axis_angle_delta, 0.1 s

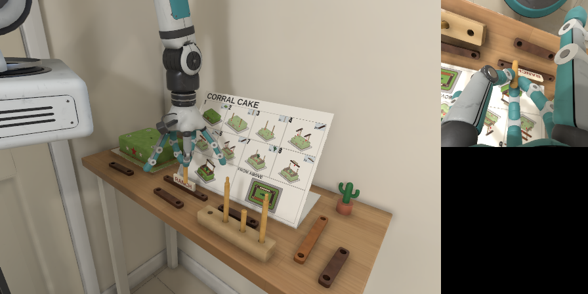R 393 81 954, 0 0 -100, 33 95 0, 8, tips 0 -12 146, 97 -31 142, 7 9 147, -7 9 147, -94 -31 143. Base. Camera 118 -485 1257, 52 76 -39, 83 -55 3

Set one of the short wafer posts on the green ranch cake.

position: -0.6 6.2 0.8; rotation: 0.76 0.26 -0.59 0.5; gripper: 0.0; thumb: 0.0 0.5 -0.4; index: 0.5 -0.1 -0.4; middle: -0.4 -0.5 -0.3; ring: 0.4 -0.4 -0.3; little: 0.0 0.0 0.0
base: 0.0 0.0 0.0
